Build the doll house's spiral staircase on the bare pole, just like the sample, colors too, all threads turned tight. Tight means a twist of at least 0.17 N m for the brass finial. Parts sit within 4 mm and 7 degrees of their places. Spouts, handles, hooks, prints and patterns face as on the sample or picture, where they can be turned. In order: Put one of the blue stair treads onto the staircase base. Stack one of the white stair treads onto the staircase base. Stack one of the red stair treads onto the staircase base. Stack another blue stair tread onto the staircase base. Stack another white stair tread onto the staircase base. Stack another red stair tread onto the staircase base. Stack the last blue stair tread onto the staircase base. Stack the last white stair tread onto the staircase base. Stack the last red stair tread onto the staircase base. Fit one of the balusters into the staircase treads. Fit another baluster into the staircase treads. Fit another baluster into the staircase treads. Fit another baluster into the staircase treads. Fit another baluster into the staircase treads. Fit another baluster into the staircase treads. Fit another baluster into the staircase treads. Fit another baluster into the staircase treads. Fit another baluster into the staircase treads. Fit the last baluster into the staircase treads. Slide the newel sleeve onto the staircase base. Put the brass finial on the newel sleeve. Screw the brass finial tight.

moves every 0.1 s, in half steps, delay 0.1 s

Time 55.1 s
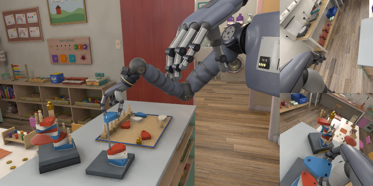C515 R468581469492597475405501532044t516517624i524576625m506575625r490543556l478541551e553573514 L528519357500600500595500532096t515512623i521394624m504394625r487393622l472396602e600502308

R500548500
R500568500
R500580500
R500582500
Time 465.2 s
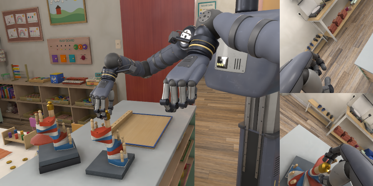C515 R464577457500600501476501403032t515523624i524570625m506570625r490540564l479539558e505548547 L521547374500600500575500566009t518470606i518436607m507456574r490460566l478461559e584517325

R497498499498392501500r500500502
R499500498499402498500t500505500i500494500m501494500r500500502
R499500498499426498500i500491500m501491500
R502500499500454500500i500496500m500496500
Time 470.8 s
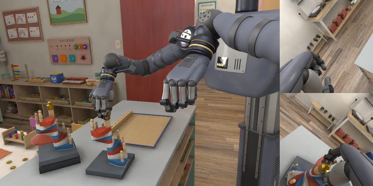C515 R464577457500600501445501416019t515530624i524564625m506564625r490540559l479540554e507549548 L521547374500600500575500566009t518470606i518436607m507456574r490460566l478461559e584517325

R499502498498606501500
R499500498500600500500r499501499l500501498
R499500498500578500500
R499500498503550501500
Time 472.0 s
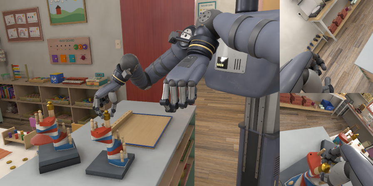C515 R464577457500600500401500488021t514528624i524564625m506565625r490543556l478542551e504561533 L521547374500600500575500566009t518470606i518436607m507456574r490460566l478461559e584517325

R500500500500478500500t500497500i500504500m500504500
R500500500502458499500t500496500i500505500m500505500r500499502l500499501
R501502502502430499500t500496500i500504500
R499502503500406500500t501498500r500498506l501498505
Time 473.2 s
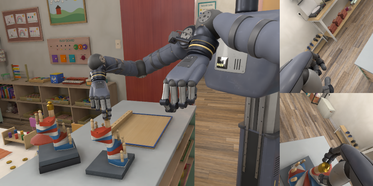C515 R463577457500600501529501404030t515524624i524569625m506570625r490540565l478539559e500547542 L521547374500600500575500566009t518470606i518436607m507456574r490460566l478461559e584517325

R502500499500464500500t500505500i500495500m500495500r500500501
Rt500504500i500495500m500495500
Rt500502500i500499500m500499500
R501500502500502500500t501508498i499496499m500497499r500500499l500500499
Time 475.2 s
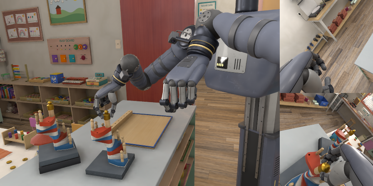C515 R464577457500600500400500500018t514530624i524563625m506562625r490542557l478541551e503561530 L521547374500600500575500566009t518470606i518436607m507456574r490460566l478461559e583517325

hold
Rt502511497i499494498m500496498
R499500498501498502500t500502500i500499500m500499500
Rt500499500i500501500m500501500
R502498499500492500500t500498500i500503500m500503500l500500501
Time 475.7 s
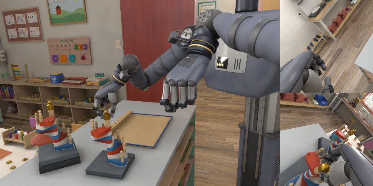C515 R464577457500600500400500499019t514529625i524564625m507563625r490543556l478542551e503561530 L521547374500600500575500566009t518470606i518436607m507456574r490460566l478461559e584517325

R500500500500474500500t500497500i500504500m500504500
R500500500500450500500t500495500i500506500m500507500r500499502
R501500502502422499500t501496500i500504500r500499504l501498504
R501500502501400497500i499502500r500499503
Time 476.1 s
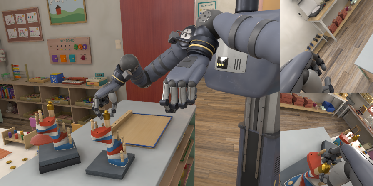C515 R464577457500600500402500480028t514525625i525568625m507567625r490542556l478542551e504558536 L521547374500600500575500566009t518470606i518436607m507456574r490460566l478461559e584517325

R501500502499392498500m500501500r500499506l501498505
R498498501497394499500l500499504
R498500501498398501500r500499505l500499504
R497498499498400501500r500500502l500500502
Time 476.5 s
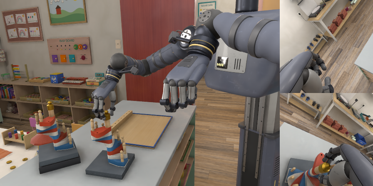C515 R464577457500600501450501413033t515523625i524570625m507571625r490541563l478539557e505544550 L521547374500600500575500566009t518470606i518436607m507456574r490460566l478461559e584517325

R498500501497400499500r500500502l501500501
R498500501499394498500t500502500m500499500l501500501
R500500500500402500500t500506500i500495500m500495500
R499498498498422501500
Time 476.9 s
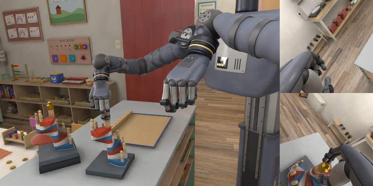C515 R464577457500600501523501403032t515524625i524570625m507570625r490540566l479539559e499546540 L521547374500600500575500566009t518470606i518436607m507456574r490460566l478461559e584517325

R499500498500452500500t500505500i500495500m500495500
Rt500505500i500495500m500495500
Rt500503499i500498499m500499499
R501500502500502500500t500507498i500497499m500498499r500500499l500500499
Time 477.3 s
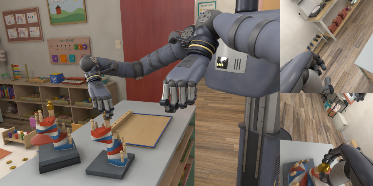C515 R463577457500600500550500413022t515528625i524565626m507565626r490540566l479539560e496547535 L521547374500600500575500566009t518470606i518436607m507456574r490460566l478461559e584517325

R501500502500518500500t501512496i499495498m500496497r500500497l500500497
R501498502500540500500m499494498l501500497
R503500501500568500500t501512497i499493499m499493498r500500497
R503498501500592500500t501512497r500500497l501501497
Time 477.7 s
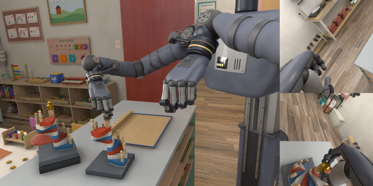C515 R463577457500600500537500407020t515530624i524565625m506565625r490540563l479539557e498547539 L521547374500600500575500566009t518470606i518436607m507456574r490460566l478461559e584517325

R502498499500602500500i499493498e537482556
R502500499500600500500t502514496i499492498m500493497r500500497l500500498
R502500499499598503500t503516495i499492497m500492497r500500497l500500498e521504519
R502500499501600502500l500500498
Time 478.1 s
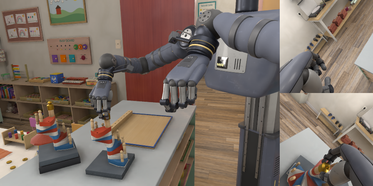C515 R464577457501600501469501405019t514530624i524564625m506564625r490540560l479540554e505543550 L521547374500600500575500566009t518470606i518436607m507456574r490460566l478461559e584517325

R501500497500602500500r500501498l500501498
R499500498500606500500r500501498
R499498498500606500500
R499498498501590502500
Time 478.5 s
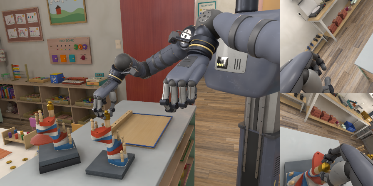C515 R464577457500600500412500452019t515530624i524564625m506564625r490541557l479540552e505551544 L521547374500600500575500566009t518470606i518436607m507456574r490460566l478461559e584517325

R499498498501564502500r499501499l500501499
R499498498502534499500
R499498498502512499500
hold
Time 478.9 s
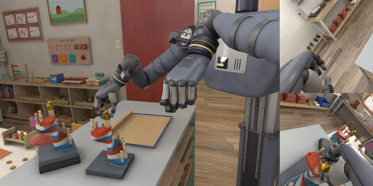C515 R464577457500600500400500499019t515530624i524564625m506564625r490542556l478541551e502560531 L521547374500600500575500566009t518470606i518436607m507456574r490460566l478461559e583517325

hold
Rt502512497i499495499m500495498r500501500
R499498498500498500500t501503499i500499499m500499499
Rt500499500i500501500m500501500r500499500
R500498500500494500500t500498500i500502500m500502500r500499500
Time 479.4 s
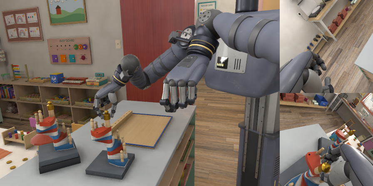C515 R464577457500600500400500499021t514528624i524564625m506565625r490543556l478541551e502560531 L521547374500600500575500566009t518470606i518436607m507456574r490460566l478461559e584517325

R500500500500474500500t500497500i500504500m500503500
R500500500502448499500t500497500i500504500m500504500
R501500502502420499500t501497500
R501500502499402498500m500502500r500500502l500499501
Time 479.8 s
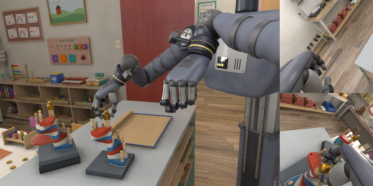C515 R464577457500600501402500479027t514525624i524568625m506568625r490541556l478541551e503557536 L521547374500600500575500566009t518470606i518436607m507456574r490460566l478461559e584517325

R501502502499396498500i500501500m500501500r500500504l500499503
R499500503497396499500m500501500r500499503
R498500501497400499500i500501500r500499506l501499505
R497498499498402501500
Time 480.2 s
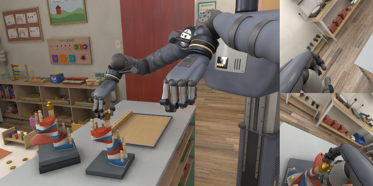C515 R464577457500600501449501414031t515524624i524569625m506570625r490541560l478540554e505543550 L521547374500600500575500566009t518470606i518436607m507456574r490460566l478461559e584517325

R497500499500400500500r500500504l500500503
R498500501499394498500r500500502l500500502
R500500500499402498500t500505500i499493500m500495500r500500502l500499502
R499498498498420501500i499491500l501499502
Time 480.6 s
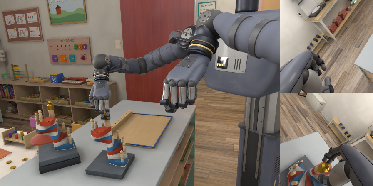C515 R464577457500600501512501401032t515523624i524570625m506570625r490540564l478540558e501545544 L521547374500600500575500566009t518470606i518436607m507456574r490460566l478461559e584517325

R499500498500448500500t500505500i500497500m500495500
Rt500504500i500502500m500495500
R502500504t500500499i500499500m501500500
Rt500506498i499495499m500498499r500500499l500500499
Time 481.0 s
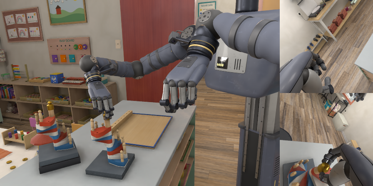C515 R463577457500600500550500413022t515528625i524567625m506564625r490540566l479539559e496547535 L521547374500600500575500566009t518470606i518436607m507456574r490460566l478461559e584517325

R501500502500516500500t501512497i499492499m500496498r500500497l500500497
R500500500500538500500t502515496i499491498m499493497l501500497
R501500502501564502500t502512497m500495498r500500497
R501500502501588502500t502509497i499494498m500496498r500500497l501501497
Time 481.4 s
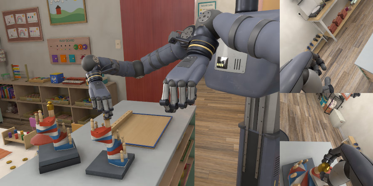C515 R463577457500600500538500408019t515530624i524565626m506564625r490540563l479539557e497546539 L521547374500600500575500566009t518470606i518436607m507456574r490460566l478461559e584517325

R503500501498598501500t502510497i499493498
R502500499498598501500t502512497i499492498m500495498r500500497l500500498e529482542
R502500499500598500500t502514496m500494498r500501497l500500498
R502500499500600500500i498491498l500500498e511518500
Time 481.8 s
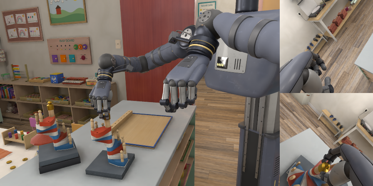C515 R464577457500600501464501407019t514530624i524564625m506564624r490540560l479539554e505542551 L521547374500600500575500566009t518470606i518436607m507456574r490460566l478461559e584517325

R501500497501602502500i498491497r500501497l500501498
R501500497501606502500t503514496
R499500498501606502500
R499500498500592500500r499501499l500501499
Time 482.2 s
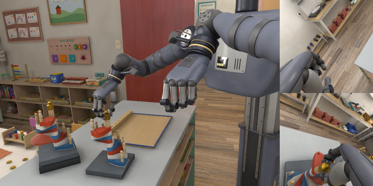C515 R464577457500600500414500449018t514531624i524564625m506563625r490541557l479540552e505549546 L521547374500600500575500566009t518470606i518436607m507456574r490460566l478461559e584517325

R499498498500570500500
R499498498503540501500
R499498498503516501500
hold
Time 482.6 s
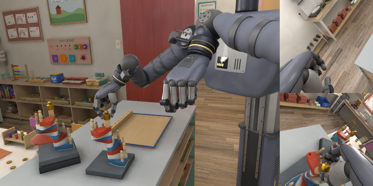C515 R464577457500600500400500498018t514530624i524564625m506563625r490542556l478541551e502559532 L521547374500600500575500566009t518470606i518436607m507456574r490460566l478461559e584517325

hold
Rt502509498i499496499m500497499
R499500498500498500500t500501500i500499500m500499500
R499500498500496500500t500499500i500501500m500501500
R500500500500492500500t500498500i500503500m500503500
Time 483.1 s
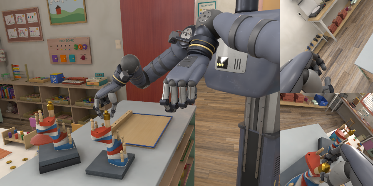C515 R464577457500600500400500499020t514529624i524564625m506563625r490542556l478541551e502559532 L521547374500600500575500566009t518470606i518436607m507456574r490460566l478461559e584517325

R500500500500474500500t500497500i500504500m500504500
R500500500502450499500t500497500i500504500m500504500
R501500502502422499500m500503500
R501500502499402498500t501498500m500502500r500499504l500500502
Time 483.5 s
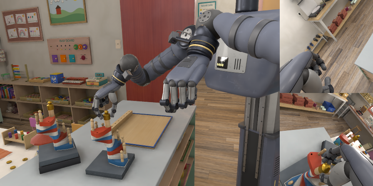C515 R464577457500600501402500479027t513526624i524568625m506567625r490542556l478541551e503556537 L521547374500600500575500566009t518470606i518436607m507456574r490460566l478461559e584517325

R499498503497396499500i500501500m500502500l500499503
R498498501498400501500r501497504l501498506e505436548
R498500501498404501500t501499500r500499505
R497500499499404498500l500500503
